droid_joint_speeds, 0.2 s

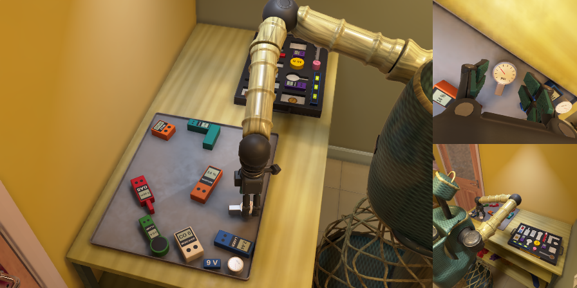R joints 102 4 76 111 97 74 -100, 507 231 864, 0 0 -100, -40 92 0, 72. Torso joints 578. Base. Camera 326 936 1899, 26 -63 -73, -93 -38 0

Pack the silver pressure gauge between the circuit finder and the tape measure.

[-0.04, -0.02, -0.05, -0.01, -0.06, -0.04, 0.02, 0.36, 0.000, 0.000, 0.000, 0.00]
